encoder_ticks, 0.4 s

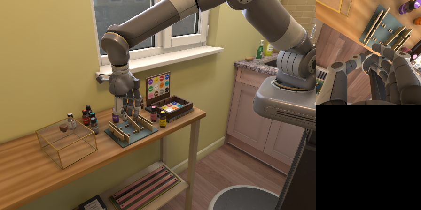R joints -55 48 -23 74 -7 75 86, 564 418 149, 2 -8 -100, 26 -96 8, 14, tips 0 -20 176, 30 17 178, 0 17 178, -30 17 178. Torso joints 817. Base. Camera 64 930 543, 51 -73 -45, -83 -56 -1
1421,2591,1787,2890,1969,2900,3031,14,0,-20,176,30,17,178,0,17,178,-30,17,178,817,0,0,2048

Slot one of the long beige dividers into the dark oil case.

1400,2639,1749,2872,2017,2900,3204,13,0,-19,175,30,18,178,0,18,178,-30,18,178,817,0,0,2048
